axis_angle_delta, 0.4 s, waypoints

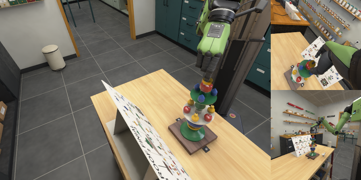R 550 -211 1111, 1 4 -100, 96 -28 0, 28, tips 15 17 125, 15 76 126, 7 44 74, -10 41 66. Camera 975 -286 1403, -68 -28 -67, -31 95 -8

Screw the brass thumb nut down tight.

position: -0.3 0.0 0.0; rotation: -0.55 0.21 0.81 4.9; gripper: 2.8; thumb: 0.0 0.0 0.0; index: 0.0 0.0 0.0; middle: 0.0 0.0 0.0; ring: 0.0 0.0 0.0
